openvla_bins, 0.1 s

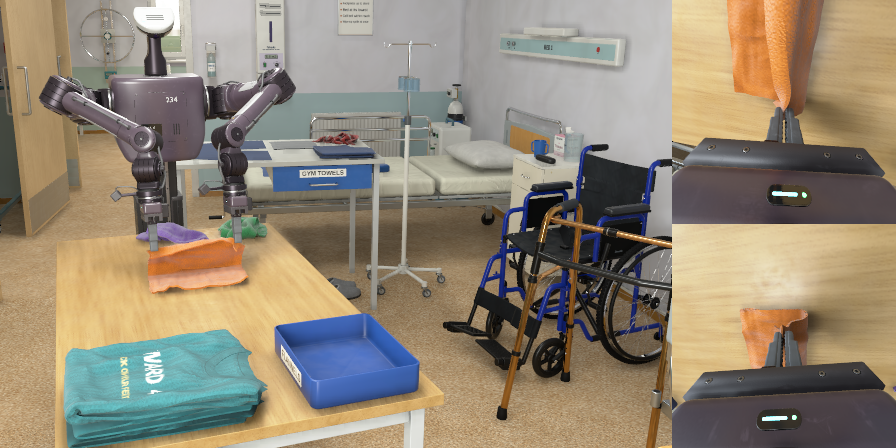R -491 61 1986, 5 99 12, -34 -10 93, 4. L -276 40 2065, 5 99 12, -34 -10 94, 3. Base. Camera 1530, 0 -96 -27

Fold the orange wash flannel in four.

130 132 122 122 128 126 0 130 132 123 123 128 126 0 128 128 128
